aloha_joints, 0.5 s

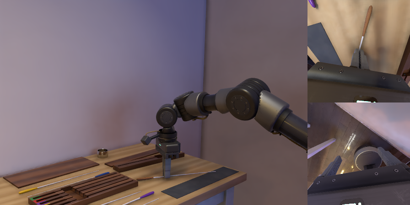R joints 133 -17 -131 75 -44 53 -172, 532 61 32, 0 0 -100, 0 -100 0, 110. L joints -39 134 -21 55 -40 63 24, 427 766 16, 0 0 -100, 95 32 0, 2. Torso joints 489. Camera -728 793 462, 99 2 -17, 2 -100 1
[-0.687, 2.338, -0.371, 0.966, -0.694, 1.105, 0.428, 0.02, 2.324, -0.289, -2.287, 1.303, -0.777, 0.924, -3.003, 1.00, 0.489]

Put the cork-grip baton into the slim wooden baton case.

[-0.762, 2.416, -0.461, 0.786, -0.605, 1.342, 0.354, 0.00, 2.324, -0.290, -2.287, 1.303, -0.777, 0.924, -3.002, 1.00, 0.489]
